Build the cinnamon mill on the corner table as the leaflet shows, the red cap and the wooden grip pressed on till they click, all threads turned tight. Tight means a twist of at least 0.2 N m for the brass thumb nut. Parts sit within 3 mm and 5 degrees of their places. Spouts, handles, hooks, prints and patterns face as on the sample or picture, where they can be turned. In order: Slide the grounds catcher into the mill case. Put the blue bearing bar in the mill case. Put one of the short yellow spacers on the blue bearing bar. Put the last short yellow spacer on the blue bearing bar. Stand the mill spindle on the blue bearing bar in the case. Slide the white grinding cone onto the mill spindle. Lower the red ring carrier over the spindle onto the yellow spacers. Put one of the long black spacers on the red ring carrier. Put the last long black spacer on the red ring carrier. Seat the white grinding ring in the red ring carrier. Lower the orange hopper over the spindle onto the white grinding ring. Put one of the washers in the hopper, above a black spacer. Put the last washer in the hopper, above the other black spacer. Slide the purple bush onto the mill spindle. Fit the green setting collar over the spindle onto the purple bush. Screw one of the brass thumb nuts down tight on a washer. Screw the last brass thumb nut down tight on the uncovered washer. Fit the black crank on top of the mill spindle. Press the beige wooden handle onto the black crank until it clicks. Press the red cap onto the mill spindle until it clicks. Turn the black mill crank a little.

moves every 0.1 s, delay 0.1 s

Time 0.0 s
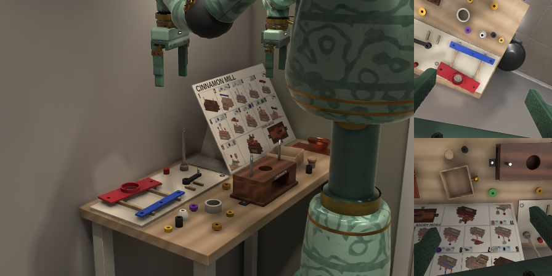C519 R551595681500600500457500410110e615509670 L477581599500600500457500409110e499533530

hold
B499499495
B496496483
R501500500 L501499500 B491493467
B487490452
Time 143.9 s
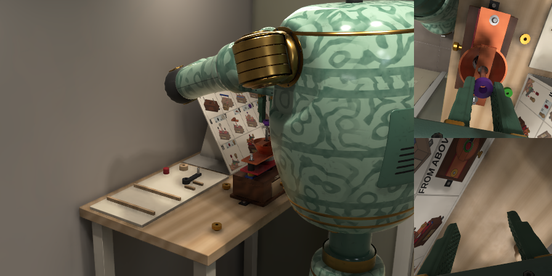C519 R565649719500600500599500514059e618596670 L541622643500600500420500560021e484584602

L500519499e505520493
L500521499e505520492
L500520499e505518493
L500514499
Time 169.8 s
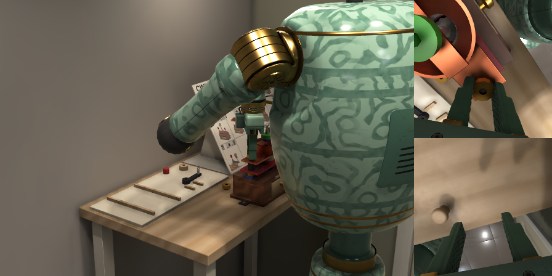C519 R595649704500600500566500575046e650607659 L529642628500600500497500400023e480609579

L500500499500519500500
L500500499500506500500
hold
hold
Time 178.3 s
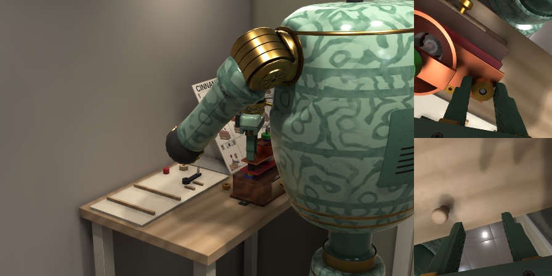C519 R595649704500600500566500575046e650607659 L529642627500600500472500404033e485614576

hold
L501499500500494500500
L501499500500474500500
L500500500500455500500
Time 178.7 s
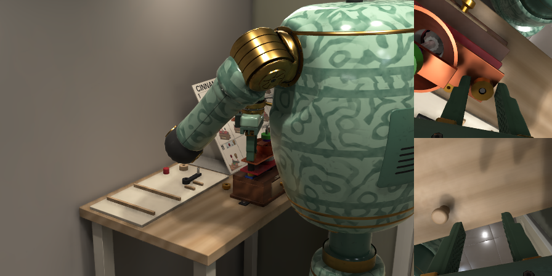C519 R595649704500600500566500575046e650607659 L529642627500600500481500402031e485614576

L500500499500447500500e483481507
L500499499500446500500e481477509
L500499500500446500500
L500499500500446500500
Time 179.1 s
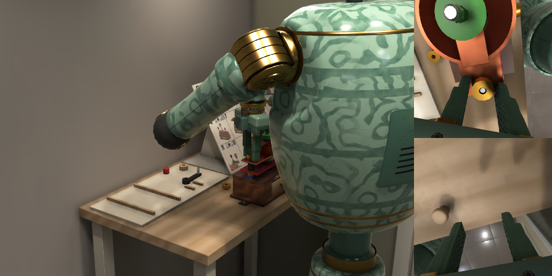C519 R595649704500600500566500575046e650607659 L529642627500600500558500418031e478606579

L500499500500446500500
L500499499500446500500e494492503
L500500499500446500500
L501500499500446500500
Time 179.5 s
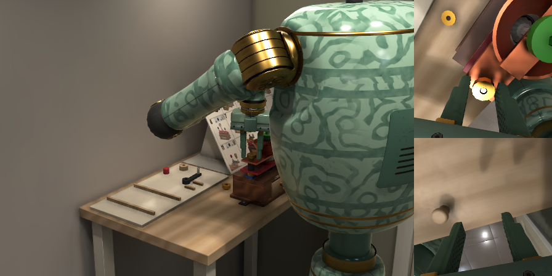C519 R595649704500600500566500575046e650607659 L529642627500600500599500488031e474600582

L500499500500446500500e496490503
L500499500500445500500
L500499500500445500500
L500500499500446500500e496492503
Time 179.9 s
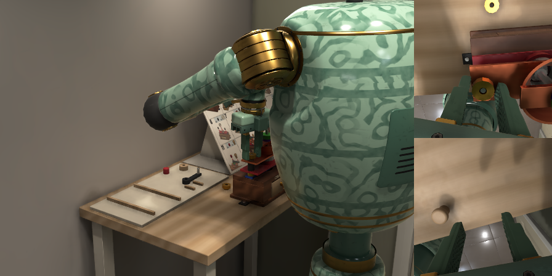C519 R595649704500600500566500575046e650607659 L529642627500600500575500566031e472596583

L500500499500446500500
L500499500500446500500
L501499500500446500500e498492503
L501499500500446500500
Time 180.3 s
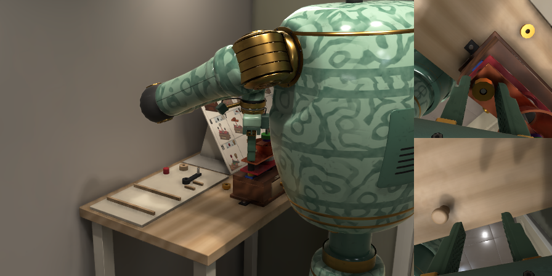C519 R595649704500600500566500575046e650607659 L529642628500600500501500600031e470591585

L500500499500446500500
L500500499500446500500e497492503
L500500499500445500500
L500499500500445500500
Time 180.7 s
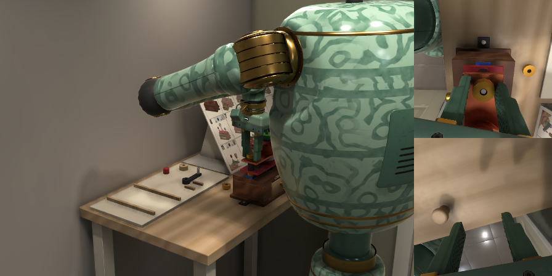C519 R595649704500600500566500575046e650607659 L529642627500600500427500568031e469588586

L500499500500446500500e498492502
L501499500500446500500
L501499500500446499500
L500500500500446499500e498493502
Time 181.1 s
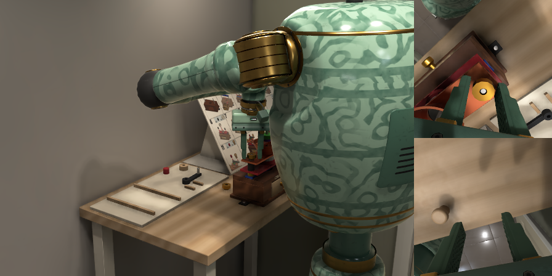C519 R595649704500600500566500575046e650607659 L529642627500600500400500491031e468584588

L500500499500446500500
L500499499500446500500e499493502
L500499500500446500500
L500500500500450500500
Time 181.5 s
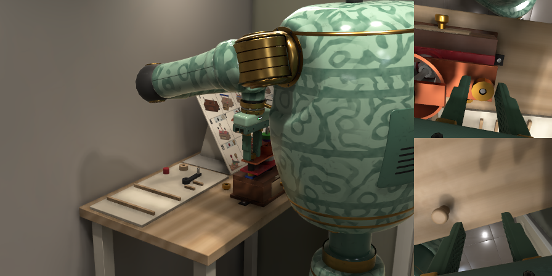C519 R595649704500600500566500575046e650607659 L529642627500600500440500420031e468580589

L500500499500471500500
hold
L500499499500499500500
hold
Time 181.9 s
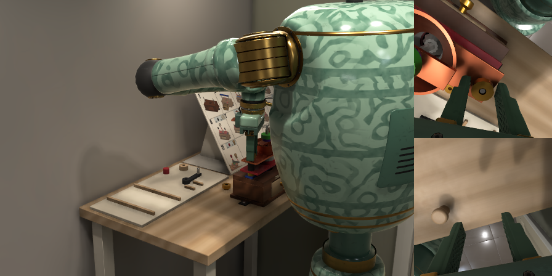C519 R595649704500600500566500575046e650607659 L529642627500600500473500404031e467578590

hold
L500500500500500500469
L500500501
hold
L500500500500504500500
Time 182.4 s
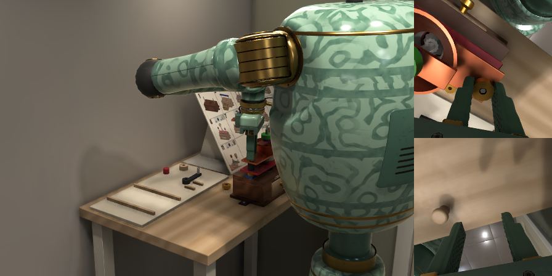C519 R595649704500600500566500575046e650607659 L529642628500600500473500404023e467578590

L500500500500524500500e500507497
L500500500500544500500
L500500500500553500500
L500500500500554500500
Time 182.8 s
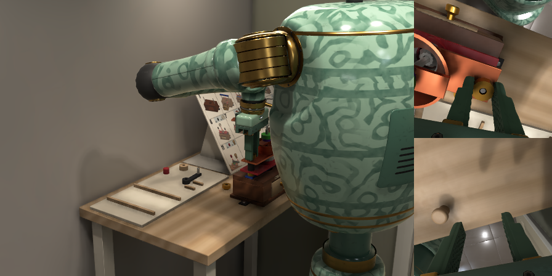C519 R595649704500600500566500575046e650607659 L529642627500600500441500419023e468580589

L500500500500554500500e502510497
L500500500500555500500
L500500500500555500500
L500500500500554500500e503510497
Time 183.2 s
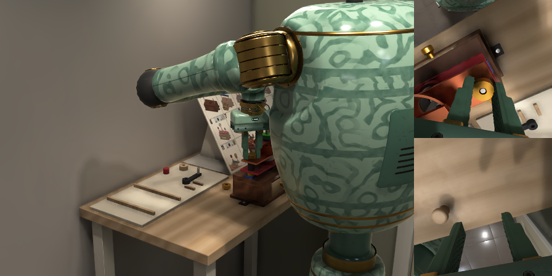C519 R595649704500600500566500575046e650607659 L529642627500600500401500490023e468583588

L500500500500554500500
L500500500500554500500
L500500500500555500500e503510498
L500500500500554500500
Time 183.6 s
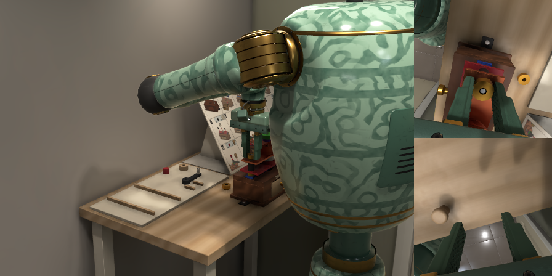C519 R595649704500600500566500575046e650607659 L529642627500600500426500567023e469587587

L500500500500554500500
L500500500500555500500e504510496
L500500500500554500500
L500500500500554500500
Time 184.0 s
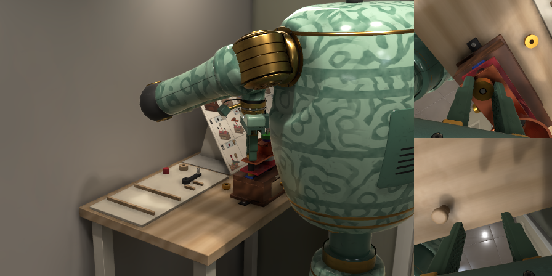C519 R595649704500600500566500575046e650607659 L529642628500600500500500600023e470591585

L500500500500554500500e503510496
L500500500500555500500
L500500500500554500500
L500500500500554500500e505511496
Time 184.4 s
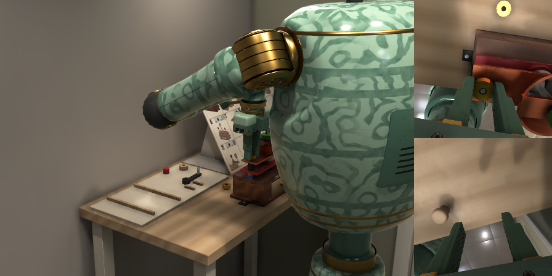C519 R595649704500600500566500575046e650607659 L529642628500600500575500567023e472595584

L500500500500555500500
L500500500500555499500
L500500500500554500500e506511495
L500500500500554500500
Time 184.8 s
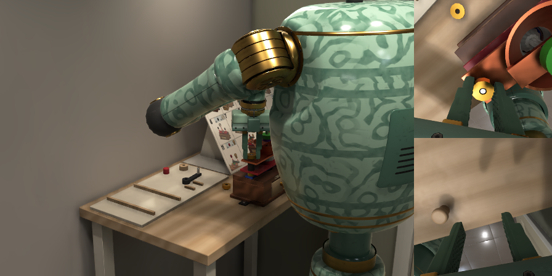C519 R595649704500600500566500575046e650607659 L529642628500600500599500489023e474599582

L500500500500554500500
L500500500500554499500e507512495
L500500500500554499500
L500500500500553500500
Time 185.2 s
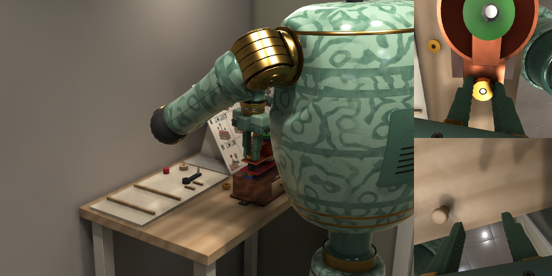C519 R595649704500600500566500575046e650607659 L529642628500600500559500419023e477604580

L500500500500546500500e508511496
L500500500500538500500
L500500499500534500500e521524491
L500500500500522500500e524526490
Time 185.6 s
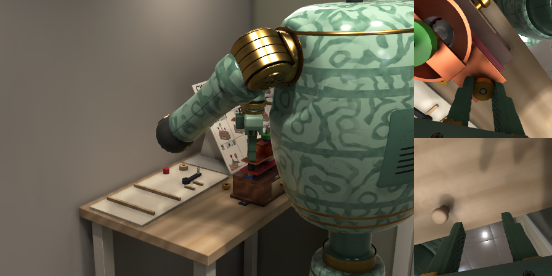C519 R595649704500600500566500575046e650607659 L529642628500600500492500400023e480608579

hold
L500501500501501499500
hold
L500501500500500500500
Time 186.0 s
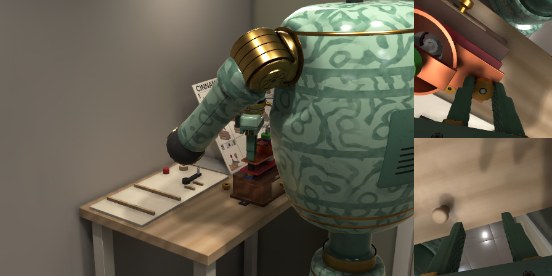C519 R595649704500600500566500575046e650607659 L529642628500600500473500404023e486615576

hold
L500501500500500500510
L500501500500500500508
hold
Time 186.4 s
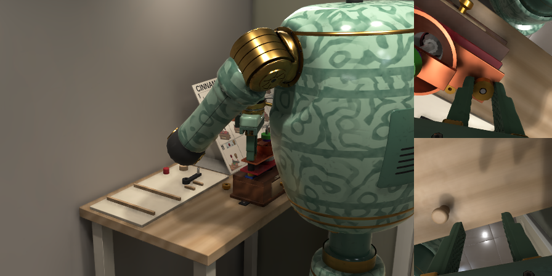C519 R595649704500600500566500575046e650607659 L529642628500600500472500404033e486615576

hold
L500499499500498500500
L500499499500482500500e491492503
L500499499500462500500
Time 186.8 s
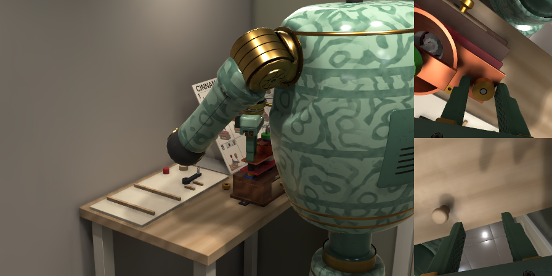C519 R595649704500600500566500575046e650607659 L529642628500600500477500403031e486615576

L500499500500452500500e482481507
L500500500500449500500
L500500500500449500500
L500499499500449500500
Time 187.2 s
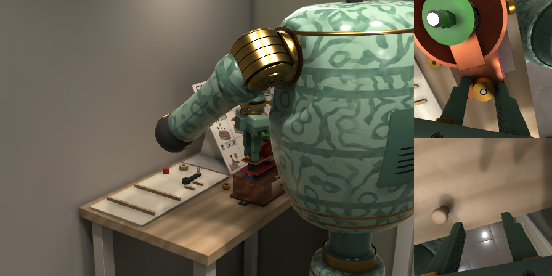C519 R595649704500600500566500575046e650607659 L529643628500600500548500412031e479608579

L500499499500449500500
L500499500500450500500e494492503
L500500500500450500500
L501500500500449500500
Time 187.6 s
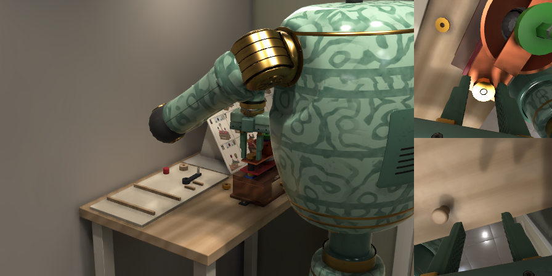C519 R595649704500600500566500575046e650607659 L529642628500600500596500472031e475602581

L501499499500449500500e495491503
L500499499500451500500
L500499500500467500500
L500500500500487500500
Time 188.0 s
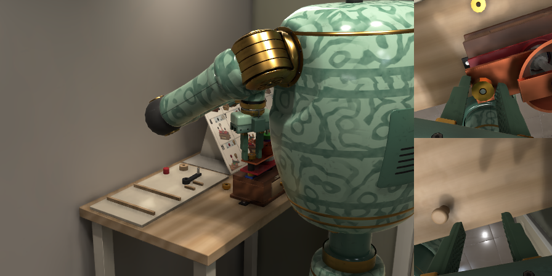C519 R595649704500600500566500575046e650607659 L529642628500600500590500544031e473598582

hold
hold
L500499499500500500469
hold
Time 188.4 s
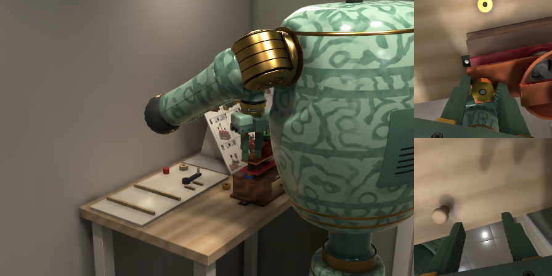C519 R595649704500600500566500575046e650607659 L529642628500600500587500549031e473598583

hold
hold
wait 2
L500499500500502500500
L500499500500515500500
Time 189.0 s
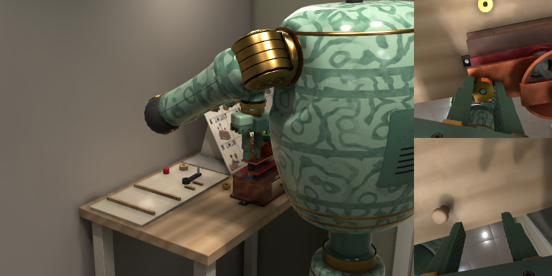C519 R595649704500600500566500575046e650607659 L529642628500600500588500548023e473597583

L500499500500533500500e504507497
L500499500500542500500
L500499500500543500500
L500499500500544500500e505509497
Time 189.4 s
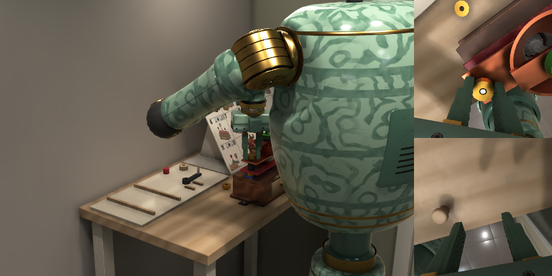C519 R595649704500600500566500575046e650607659 L529642628500600500600500500023e474600582

L500499500500544500500
L500499500500544500500
L500499500500544500500e506509496
L500499500500544500500
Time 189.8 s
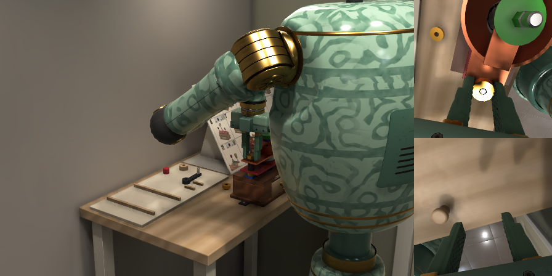C519 R595649704500600500566500575046e650607659 L529642628500600500578500438023e476603581

L500499500500543500500
L500499500500529500500
hold
L500499499500503500500
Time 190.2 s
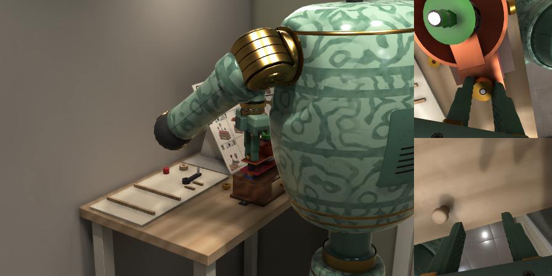C519 R595649704500600500566500575046e650607659 L529642628500600500540500408023e478606579

hold
L500499499500502500517
hold
hold
L500500500
